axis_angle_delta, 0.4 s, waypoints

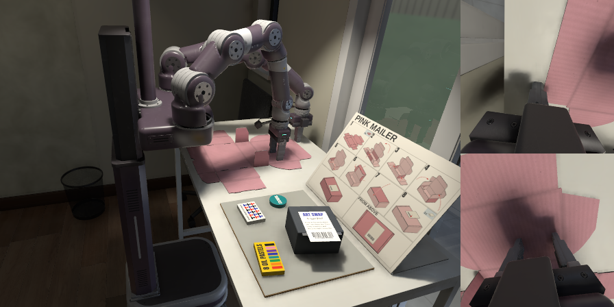R 432 -51 835, 0 0 -100, 0 -100 0, 60. L 594 68 832, 0 0 -100, -100 -1 0, 0. Base. Camera -121 -1101 1433, 28 84 -46, 95 -30 4

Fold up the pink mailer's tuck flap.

right position: 0.0 0.0 -1.4; rotation: -0.09 1.00 0.00 0.3; gripper: 6.0
left position: -1.0 -0.2 -0.1; rotation: -0.67 0.67 0.31 0.1
base: 0.0 0.0 0.0
